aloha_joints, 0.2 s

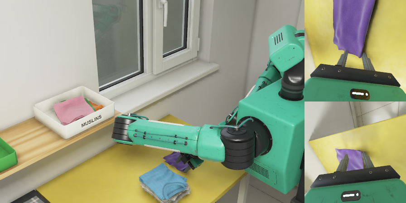R joints 83 42 -125 129 26 -70 19, 466 -178 807, 50 0 -87, -87 0 -50, 45. L joints 83 23 -123 123 35 -77 28, 462 73 807, 49 1 -87, -87 0 -49, 46. Torso joints 650. Base. Camera -459 1077 1907, 65 -58 -49, -67 -75 0
[1.453, 0.406, -2.143, 2.150, 0.607, -1.343, 0.480, 0.42, 1.453, 0.736, -2.188, 2.251, 0.458, -1.225, 0.325, 0.41, 0.650, 0.000, 0.000, 0.000]

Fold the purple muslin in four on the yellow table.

[1.452, 0.404, -2.140, 2.185, 0.622, -1.363, 0.492, 0.43, 1.459, 0.738, -2.204, 2.289, 0.476, -1.239, 0.340, 0.44, 0.650, -0.001, 0.000, 0.000]
